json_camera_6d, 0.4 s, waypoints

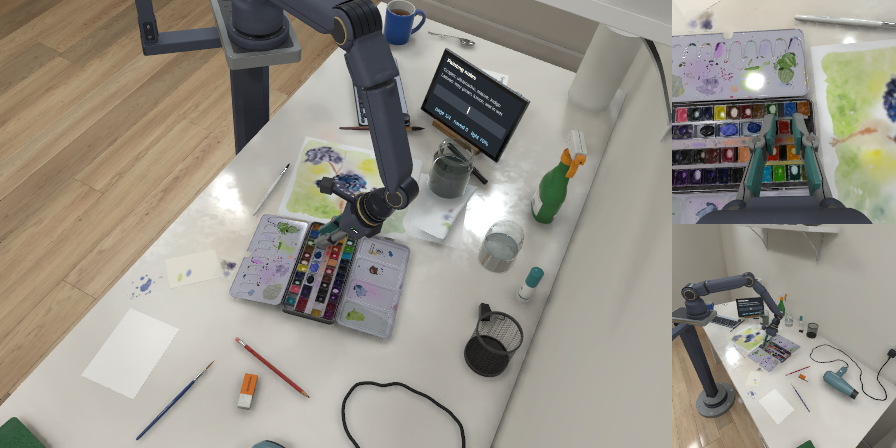R -23 25 1286, -61 36 70, 26 -74 61, 21. Camera 1794, 7 -62 -78
{"arm": {"position": [-0.023, 0.025, 1.286], "rotation": [-0.745, -0.561, -0.361, 0.262, -0.744, 0.615], "gripper": 0.021}}

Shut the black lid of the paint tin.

{"arm": {"position": [-0.022, 0.022, 1.282], "rotation": [-0.746, -0.561, -0.359, 0.262, -0.743, 0.616], "gripper": 0.021}}
